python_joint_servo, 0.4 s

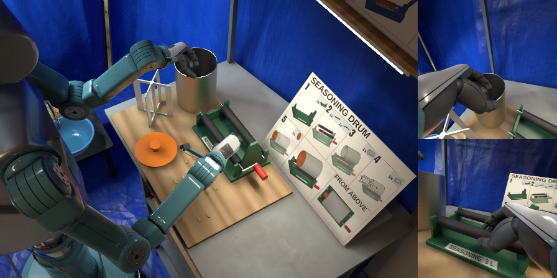R joints 23 16 -22 87 38 -34 21, 580 -104 79, 26 59 -76, 95 -2 31, 21, tips 15 28 124, 22 63 125, 4 64 125. L joints 36 -12 -23 101 -33 -94 77, 584 95 229, 47 -26 -85, -57 -82 -7, 30, tips 15 -24 125, 21 -69 125, 4 -69 125. Torso joints 348. Base. Camera 101 -798 1234, 31 51 -80, 86 -50 1
right.servo_j([0.396, 0.288, -0.381, 1.526, 0.659, -0.593, 0.362])
right.gripper.move(0.021)
right.move_thumb(0.015, 0.028, 0.124)
right.move_index(0.022, 0.063, 0.125)
right.move_middle(0.004, 0.064, 0.125)
left.servo_j([0.628, -0.204, -0.402, 1.765, -0.578, -1.644, 1.340])
left.gripper.move(0.030)
left.move_thumb(0.015, -0.024, 0.125)
left.move_index(0.021, -0.069, 0.125)
left.move_middle(0.004, -0.069, 0.125)
torso.move(0.348)
base.move(0.000, 0.000, 0.000)

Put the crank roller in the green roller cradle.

right.servo_j([0.397, 0.287, -0.384, 1.519, 0.662, -0.587, 0.359])
right.gripper.move(0.007)
right.move_thumb(0.016, 0.036, 0.122)
right.move_index(0.021, 0.058, 0.123)
right.move_middle(0.004, 0.061, 0.124)
left.servo_j([0.614, -0.192, -0.410, 1.756, -0.572, -1.626, 1.360])
left.gripper.move(0.021)
left.move_thumb(0.015, -0.029, 0.125)
left.move_index(0.021, -0.064, 0.125)
left.move_middle(0.004, -0.064, 0.125)
